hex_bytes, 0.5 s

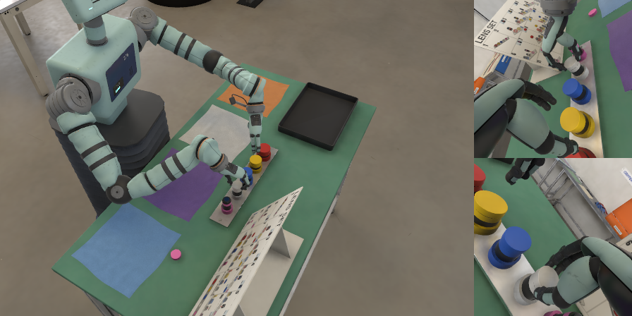R 0 1033 768, 4 100 1, 97 -4 -25, 28, tips 13 18 104, 18 58 105, 3 59 105. L 57 981 913, 0 100 0, -13 0 99, 58, tips 13 -4 104, 18 -75 106, 3 -75 105. Base. Camera 1103, 0 76 65, 100 0 0

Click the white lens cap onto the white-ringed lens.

7FD7F47FF800800800D6080080080080080080080080080080080080080080080046A800800800800800800800800800800800800
